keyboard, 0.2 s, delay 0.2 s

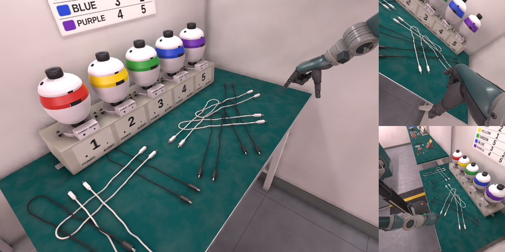R 401 392 684, 0 100 0, -79 0 61, 72, tips 15 -12 123, 15 105 124, 6 43 78, -10 39 71, -22 38 63. Base. Camera 538, -2 62 78, 100 3 0

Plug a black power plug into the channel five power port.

> d2 f2 w1 k1 e4
